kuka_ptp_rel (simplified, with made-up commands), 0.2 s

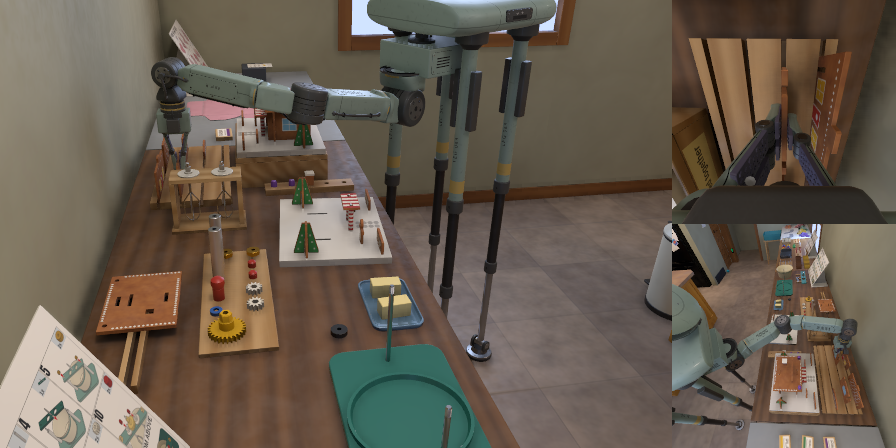R joints -9 100 84 58 84 100 69, 833 -233 90, 0 0 -100, 87 -49 0, 5. Torso joints 601. Base. Camera 1472 1233 678, -56 -69 -45, -78 63 1

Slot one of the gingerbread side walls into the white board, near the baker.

PTP_REL {A1 0.91, A2 2.46, A3 -1.01, A4 -2.35, A5 -1.11, A6 2.38, A7 0.97}
GRIP(0.0)
